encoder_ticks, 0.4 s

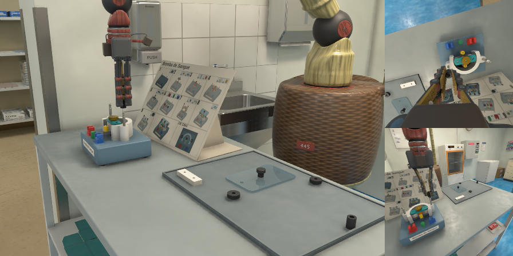R joints 34 37 20 64 -1 58 -2, 628 -410 188, -1 -1 -100, -53 -85 1, 15. Torso joints 313. Camera 1337 393 401, -76 -58 -28, -61 79 0
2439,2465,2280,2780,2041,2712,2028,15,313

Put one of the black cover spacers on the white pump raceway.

2439,2474,2286,2779,2041,2698,2029,7,313
